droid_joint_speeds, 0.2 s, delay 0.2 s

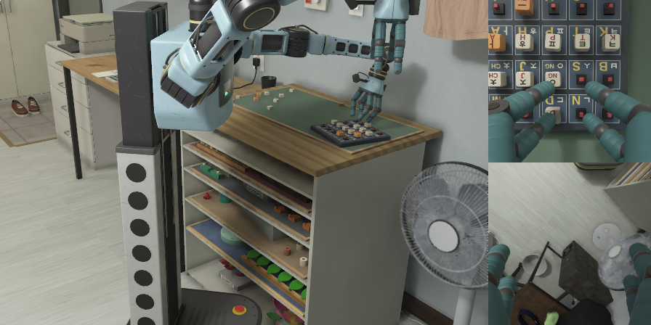R joints 145 31 -127 69 -47 105 118, 492 -240 397, 0 0 -100, 0 100 0, 112, tips 19 -66 131, 19 66 131, -19 66 131, -19 -66 131. L joints 82 51 -86 49 -82 101 120, 501 435 64, -29 -19 -94, -53 85 -1, 28, tips 19 22 131, 19 -22 131, -19 -22 131, -19 22 131. Torso joints 642. Base. Camera 377 -1387 636, -14 91 -39, 99 15 1

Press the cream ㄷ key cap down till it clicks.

[-0.02, -0.03, 0.00, -0.04, 0.00, 0.00, -0.01, 0.00, 0.000, 0.000, 0.000, 0.000, 0.000, 0.000, 0.000, 0.000, 0.000, 0.000, 0.000, 0.000, -0.03, -0.05, 0.00, -0.09, 0.00, -0.02, -0.05, 0.75, 0.000, 0.000, 0.000, 0.000, 0.000, 0.000, 0.000, 0.000, 0.000, 0.000, 0.000, 0.000, -0.001, 0.000, 0.000, 0.00]
